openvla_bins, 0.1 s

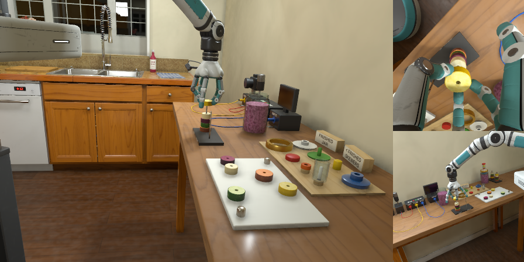R 43 -117 1079, -5 95 30, 100 4 5, 35, tips 0 -26 146, 89 -29 145, 15 20 146, -15 21 146, -89 -29 145. Camera 341, 5 -95 -30

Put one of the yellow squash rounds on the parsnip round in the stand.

128 131 129 128 128 128 33 128 128 128 128 128 128 128 128 128 128 128 128 128 128 128
